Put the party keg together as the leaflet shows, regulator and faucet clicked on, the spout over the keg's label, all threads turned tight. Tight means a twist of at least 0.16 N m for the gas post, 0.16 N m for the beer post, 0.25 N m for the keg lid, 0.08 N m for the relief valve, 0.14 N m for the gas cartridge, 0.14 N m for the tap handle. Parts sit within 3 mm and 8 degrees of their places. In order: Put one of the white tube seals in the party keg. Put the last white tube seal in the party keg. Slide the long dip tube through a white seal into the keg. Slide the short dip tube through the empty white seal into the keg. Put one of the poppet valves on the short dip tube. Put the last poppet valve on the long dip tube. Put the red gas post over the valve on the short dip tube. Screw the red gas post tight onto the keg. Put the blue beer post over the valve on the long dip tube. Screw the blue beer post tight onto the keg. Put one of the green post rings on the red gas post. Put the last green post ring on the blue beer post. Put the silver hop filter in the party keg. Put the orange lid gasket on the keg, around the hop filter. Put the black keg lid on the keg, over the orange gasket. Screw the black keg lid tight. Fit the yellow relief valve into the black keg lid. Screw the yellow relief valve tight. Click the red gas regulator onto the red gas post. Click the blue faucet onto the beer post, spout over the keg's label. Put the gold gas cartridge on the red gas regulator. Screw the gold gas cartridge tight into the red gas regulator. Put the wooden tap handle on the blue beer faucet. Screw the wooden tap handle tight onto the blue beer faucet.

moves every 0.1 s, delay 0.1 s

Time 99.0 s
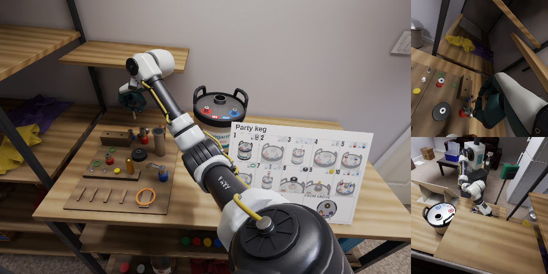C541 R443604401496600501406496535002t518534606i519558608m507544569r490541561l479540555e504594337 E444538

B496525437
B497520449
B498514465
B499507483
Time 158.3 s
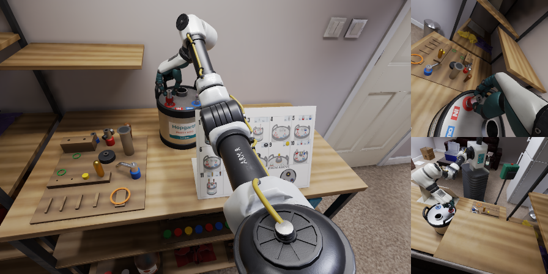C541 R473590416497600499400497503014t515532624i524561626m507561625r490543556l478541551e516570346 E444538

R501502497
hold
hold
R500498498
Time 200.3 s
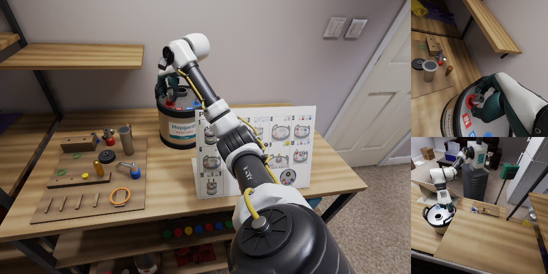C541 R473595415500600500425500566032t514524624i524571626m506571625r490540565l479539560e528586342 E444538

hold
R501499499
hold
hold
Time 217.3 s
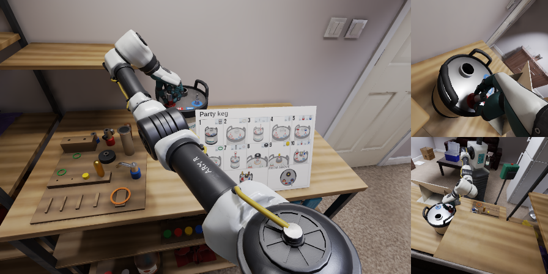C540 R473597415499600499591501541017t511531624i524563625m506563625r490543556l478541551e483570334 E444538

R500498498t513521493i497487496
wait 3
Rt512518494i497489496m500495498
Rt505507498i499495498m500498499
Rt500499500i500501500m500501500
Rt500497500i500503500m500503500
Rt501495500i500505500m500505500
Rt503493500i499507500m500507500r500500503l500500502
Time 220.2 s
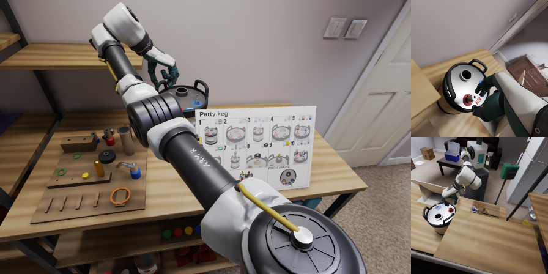C540 R467581414499600499584501554028t515526624i524569625m506568625r490540566l479539560e479561333 E444538

R459513484500479500500
R457517482500479500500
R457519481501479500500
R457521479500479501500
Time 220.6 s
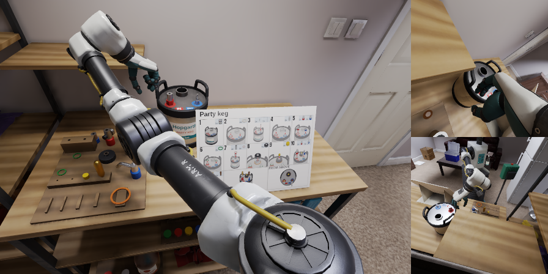C540 R451586409500600499567501574028t515525624i524569625m506568625r490540566l479539560e474569328 E444538

R459522477500480501500
R459523476500480501500
R460523475500479500500
R461523474500479500500
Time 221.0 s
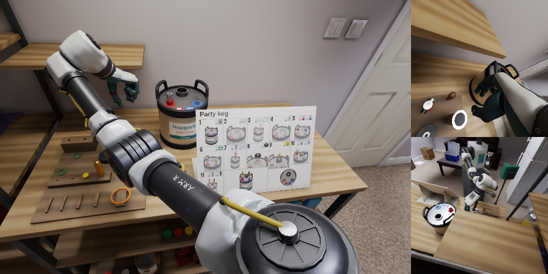C540 R435595401500600499544501590028t515525624i524569625m506568625r490540566l479539560e469579321 E444538

R462523473500479500500
R464523472500480500500
R466522471500480500500
R468521471500480501500
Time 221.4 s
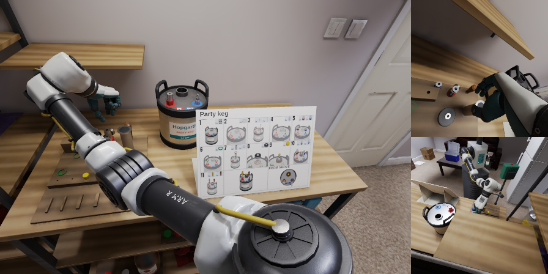C540 R419605390501600499515501599028t515525624i524569625m506568625r490540566l479539560e466588311 E444538

R470520471500479501500
R475516474500480501500
R480514477500481500500
R486510483500484500500
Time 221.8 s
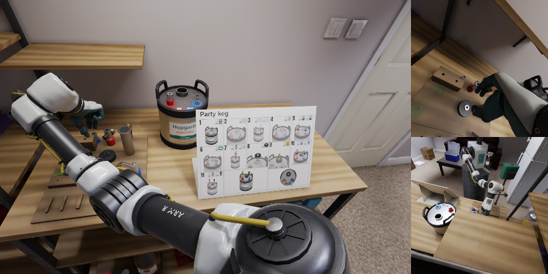C540 R409612381501600499491501600028t515525624i524569625m506568625r490540566l479539560e465593306 E444538

R492505489501487500500
R497501495500492501500
hold
hold
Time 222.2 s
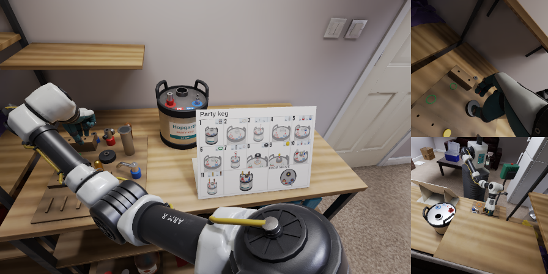C540 R405616377501600499473501596028t515525624i524569625m506568625r490540566l479539560e466597303 E444538

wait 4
R500498499
hold
hold
hold
B501498500
B505489500
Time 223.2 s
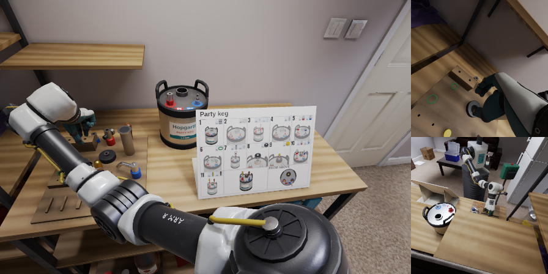C540 R404616377500600499472501596028t515525624i524569625m506568625r490540566l479539560e466597303 E444538

B511474500
B517460500
B521451499
B523448499
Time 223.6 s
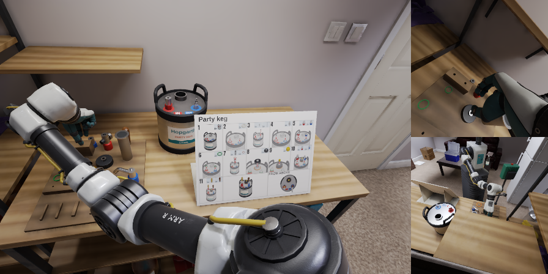C540 R405616378500600499472501596028t515525624i524569625m506568625r490540566l479539560e467597308 E444538

B522450499
B519457500
B513469500
B507484500
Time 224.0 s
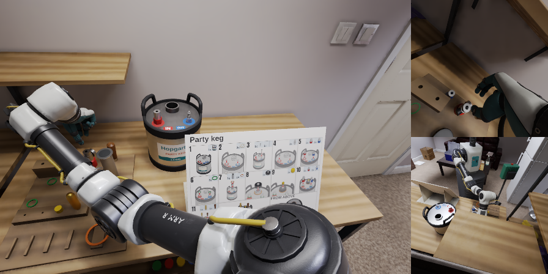C541 R404616376500600498473502596028t515525624i524569625m506568625r490540566l479539560e466597301 E444538

hold
hold
hold
hold
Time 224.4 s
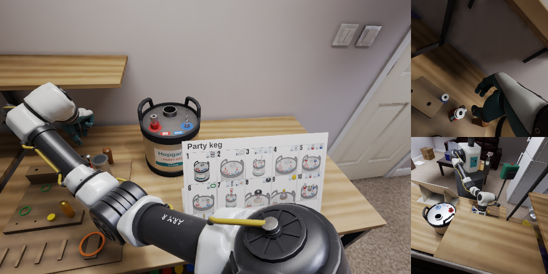C540 R404615376500600499472501596028t515525624i524569625m506568625r490540566l479539560e466597303 E444538

hold
hold
hold
hold
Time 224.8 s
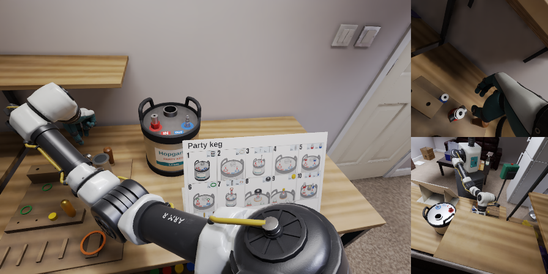C540 R404616377500600499472501596028t515525624i524569625m506568625r490540566l479539560e466597303 E444538

R500498497
hold
hold
R497501498500497500500
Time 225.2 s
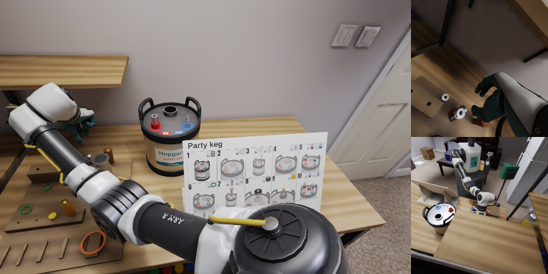C540 R404616377500600499472501596028t515525624i524569625m506568625r490540566l479539560e466597303 E444538

R492505495501492500500
R486510492501486499500
R481514489501482499500
R480514489501480499500
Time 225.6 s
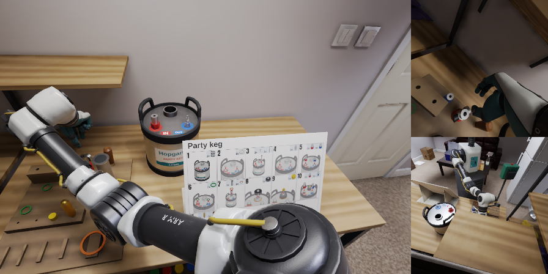C540 R401619375501600500461501592028t515525624i524569625m506568625r490540566l479539560e466597302 E444538

R481512490501480500500
R485507492501480500500
R487504493501480500500
R490502494501479500500
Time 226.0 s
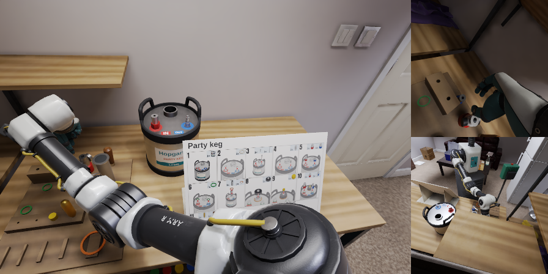C540 R394624372502600501438500578028t515525624i524569625m506568625r490540566l479539560e466597301 E444538

R492501494500479500500
R494500495500480500500
R495500495500480500500
R496501496501480500500
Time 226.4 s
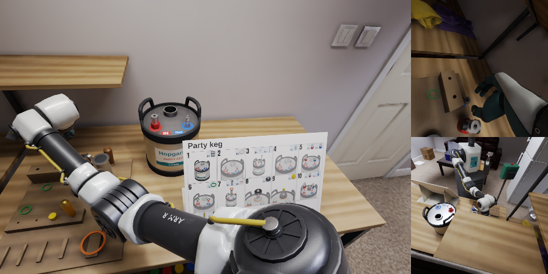C540 R391625370502600502419500559028t515525624i524569625m506568625r490540566l479539560e466597303 E444538

R497502497501480500500
R498505497500481501500
R500509497500483501500
R501514498500488500500
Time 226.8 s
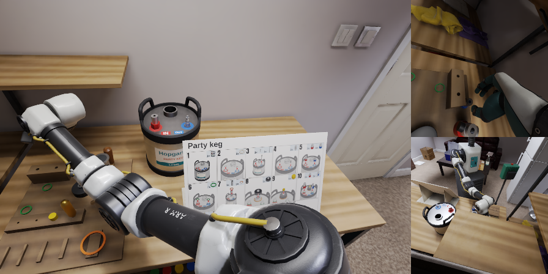C540 R389627369501600503407500536028t515525624i524569625m506568625r490540566l479539560e467595306 E444538

R501516499
R500513498
hold
hold
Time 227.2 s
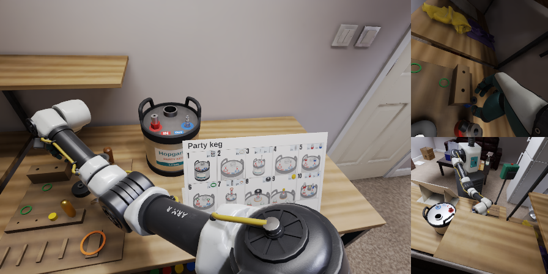C540 R389633369501600503404500528028t515525624i524569625m506568625r490540566l479539560e468596308 E444538

hold
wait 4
R500504499
R500509499
R501512498
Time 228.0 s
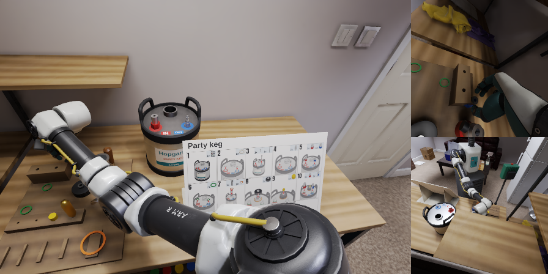C540 R389634369501600503404500529028t515525624i524569625m506568625r490540566l479539560e468596308 E444538

R501510498
R501506498
hold
hold
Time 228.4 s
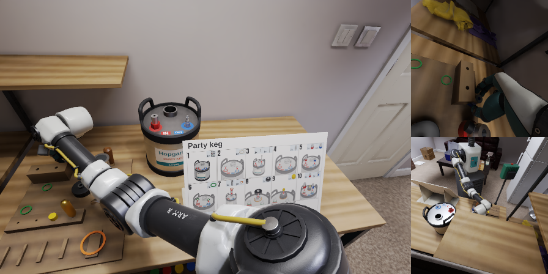C540 R389638369501600503404500529028t515525624i524569625m506568625r490540566l479539560e469597307 E444538

Rt500505500i500495500m500495500
Rt500509500
Rt500504500i500495500m500494500
Rt500504500i500495500m500494500
Rt500499500i500499500m500499500
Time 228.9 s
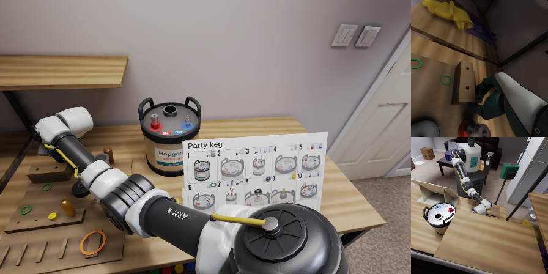C540 R389638369501600503404500529017t515531624i524564625m506564626r490540566l479539560e469597307 E444538

Rt501505499i500498499m500498499r500500499l500501499
Rt501507498i499498499m500498498r500500497l501500497
Rt501508498i499496499m500497498
Rr500500497l501500497
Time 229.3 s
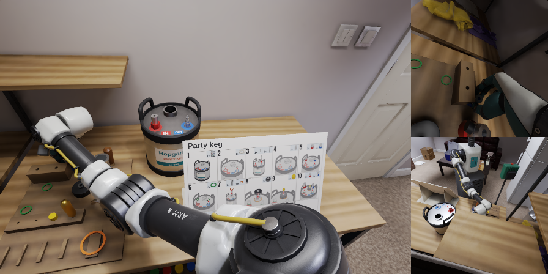C540 R389638369501600503404500529015t515532624i524562625m506562625r490540565l479539559e469597307 E444538

Rt500506499m500497499r500500497l501500497
Rt500505499i500497499
Rr500500497l500500498
R500491499r500501498l500501499
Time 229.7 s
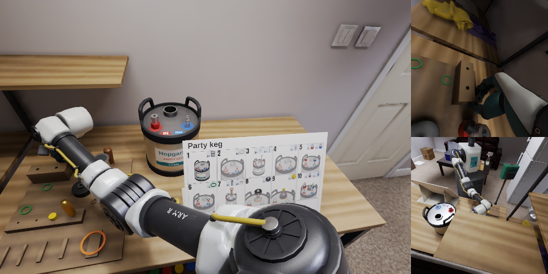C540 R389638369501600503404500529014t515532624i523562625m506562625r490540561l479539555e469597307 E444538

R501478499m500498499l500501499
R504461496
R509449492
R519448486r499501499l500501499
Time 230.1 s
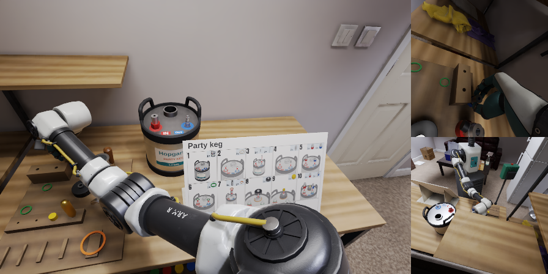C540 R390631369501600503404500529014t515532624i524562625m506562625r491540559l479540554e469596307 E444538

R531456480500499500500
R541469481500498500500t500507498m500497499l500501499
R543480489499496500500t500508498i499496499r500501498l500501499
R535485502499495499500l500501498
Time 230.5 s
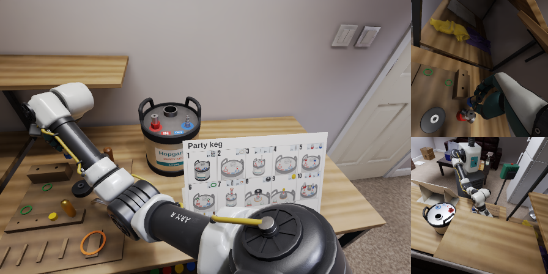C540 R400615363500600504404499528014t515532624i524562625m506562625r490541558l478541553e473602306 E444538

R522487513499495499500
R510487516500496499500m500496499r500501499
R504492510t500504499i500497500m500497500
Ri500497499r500500501l501499501
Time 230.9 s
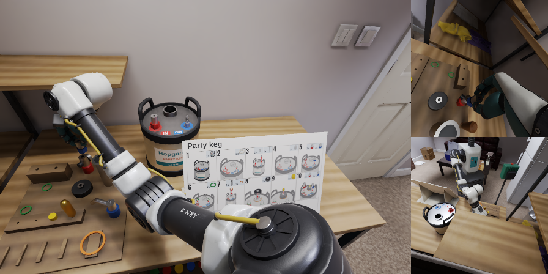C540 R409610367501600503402500522014t515533624i524562625m506562625r490542557l478542551e478603312 E444538

Rt500505499
hold
B500501500
B496506500
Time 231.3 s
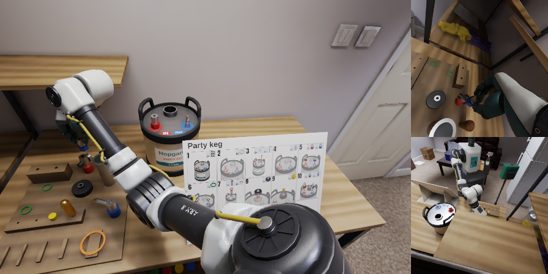C540 R410610368501600503402500521014t515532624i524561625m506561626r490542558l479541552e479602313 E444538

B489517499
B480529499
B474538499
B471543499
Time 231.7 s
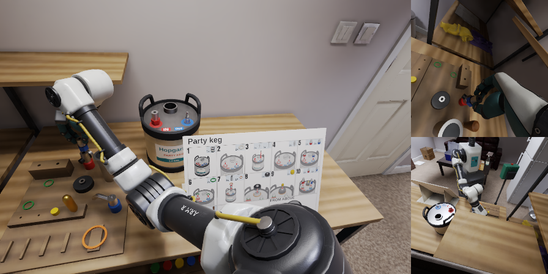C541 R410610366501600503402500521014t515532624i524561625m506561626r490542558l479541552e479602310 E444538

B472543499
B475538499
B480530499
B487520499
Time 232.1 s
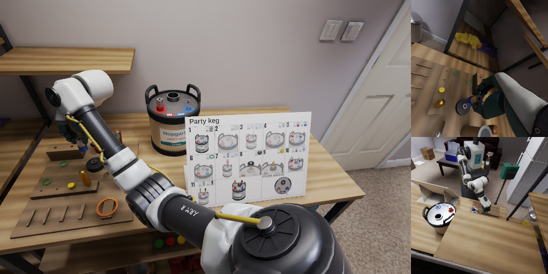C540 R410609368501600504402500521014t515532624i524561625m506561626r490542558l479541552e479602315 E444538

hold
hold
hold
hold
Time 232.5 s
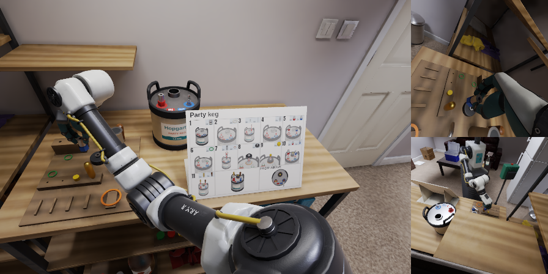C540 R410610368501600504402500521014t515532624i524561625m506561626r490542558l479541552e479602315 E444538

hold
hold
hold
hold
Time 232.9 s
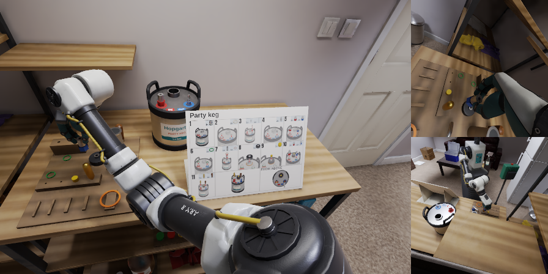C540 R410609368501600504402500521014t515532624i524561625m506561626r490542558l479541552e479602313 E444538

Rt501506498r500500501l500500501
hold
hold
R512494504
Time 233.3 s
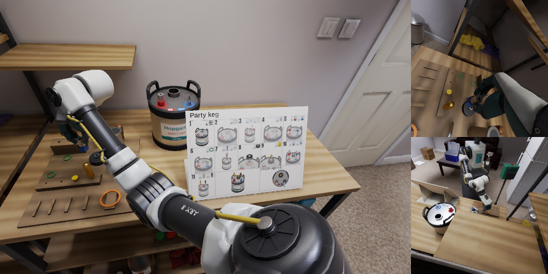C540 R410610368501600503402500521014t515533624i524562625m506562626r490542558l478541553e479602313 E444538

R525490512
R540486521
R546483525
R549481527500499500500
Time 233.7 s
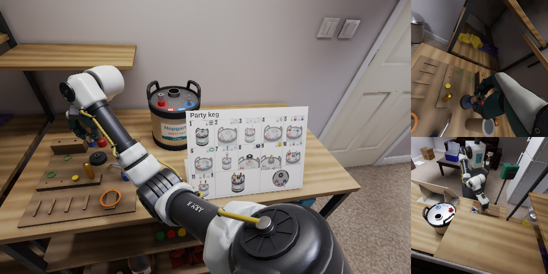C540 R418607372501600504402500521014t515533624i524562625m506562626r490542559l478541553e485603318 E444538

R549479527
R549478527500498500500
R547477527500497500500
R548476528500497500500
